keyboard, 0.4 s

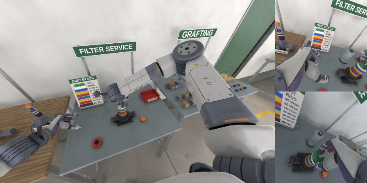R -111 472 417, 0 100 0, 3 0 100, 35, tips 16 21 124, 24 71 125, 6 70 125, -10 42 56, -22 42 51. L -332 459 283, 59 64 48, 63 0 -77, 50, tips 15 -2 124, 15 -92 125, 6 -43 74, -10 -40 66, -22 -39 59. Base. Camera 649, 0 65 76, 100 0 0

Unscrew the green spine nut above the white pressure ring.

R> a1 s1 q42 x15 thumb -1 -1 0 index 0 -1 0 middle 1 -1 -1
